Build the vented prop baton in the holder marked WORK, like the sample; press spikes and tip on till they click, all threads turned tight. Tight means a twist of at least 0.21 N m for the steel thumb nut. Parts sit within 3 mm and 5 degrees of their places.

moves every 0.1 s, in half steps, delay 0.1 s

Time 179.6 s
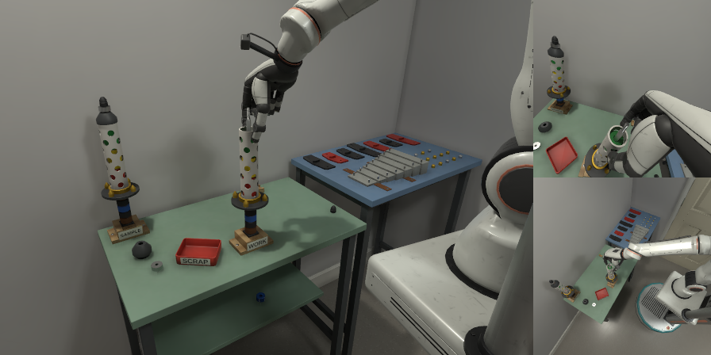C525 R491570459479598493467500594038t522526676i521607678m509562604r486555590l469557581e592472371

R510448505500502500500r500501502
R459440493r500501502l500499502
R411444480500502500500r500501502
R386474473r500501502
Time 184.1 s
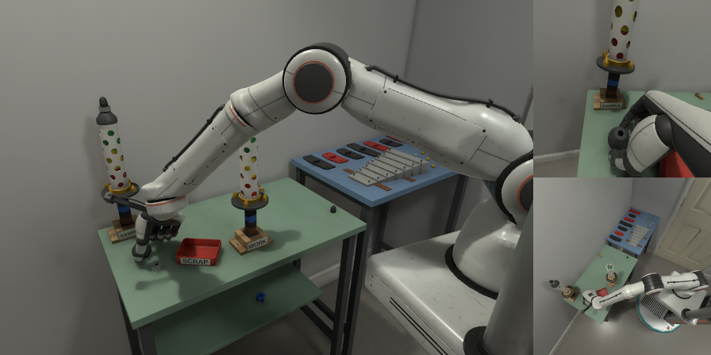C525 R415651444463593498494500600028t522532677i522600678m509562604r486557593l470556584e522528389

R502496499t500515497i501485497m500500495r500500496l501501496
Rm500500496r500500496
Rm500500496r500501496l500501497
Rm500500496r500501496l500501497
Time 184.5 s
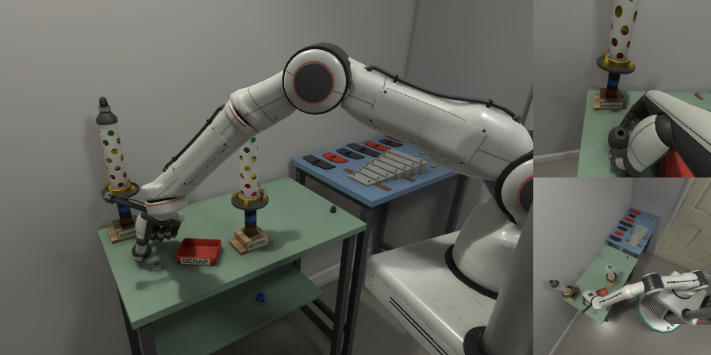C525 R414651444463593498494500600027t521533676i521600678m509562597r486557587l470557578e522528389

hold
R503486500i502485497m500500496r499501496l500501497
R503466500
R507446502m500501497r499501497l500501497
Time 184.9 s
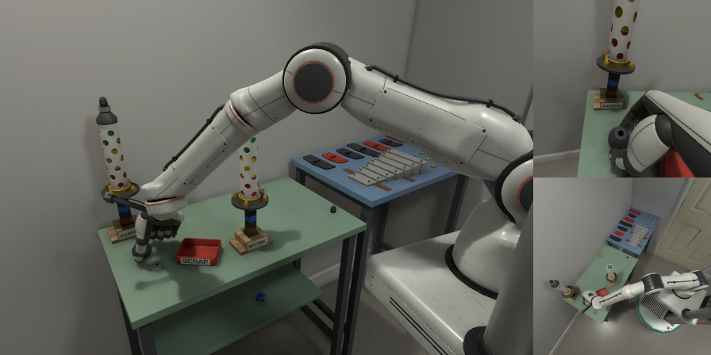C525 R414651444463593498494500600027t521533676i521600678m509562593r486558583l470558575e522527389

R514430504m500502498r500502498
R531414508
R549396513
R561388518m500500499r499502499
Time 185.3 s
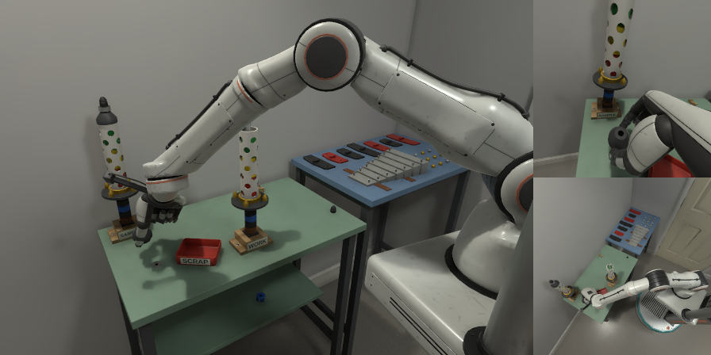C525 R417637445462593498495500600028t521533676i521600678m509564590r486559580l469559573e527516388

R565384520
R568384520
R568384517
R570384516
